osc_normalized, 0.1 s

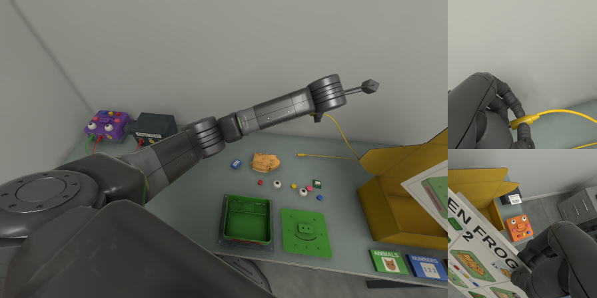R 320 -407 570, -20 12 -97, 84 -49 -23, 0, tips 16 41 124, 21 53 125, 3 51 124, -12 49 122, -27 51 108. L 617 7 242, 23 -23 -95, -86 -51 -9, 1, tips 18 -35 106, 19 -56 108, 7 -45 62, -10 -43 56, -22 -42 51. Base. Head 30 52. Camera 58 34 663, 53 31 -79, 50 -87 0

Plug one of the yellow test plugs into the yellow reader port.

[0.000, 0.000, 0.000, 0.000, 0.000, 0.000, 1.00, 0.000, 0.000, 0.000, 0.000, 0.000, 0.000, 0.000, 0.000, 0.000, 0.000, 0.000, 0.000, 0.000, 0.000, 0.000, 0.004, 0.030, 0.170, -0.008, -0.046, 0.000, 1.00, 0.000, 0.000, 0.000, 0.000, 0.000, 0.000, 0.000, 0.000, 0.000, 0.000, 0.000, 0.000, 0.000, 0.000, 0.000, 0.000, 0.000, 0.000, 0.000, 0.000]
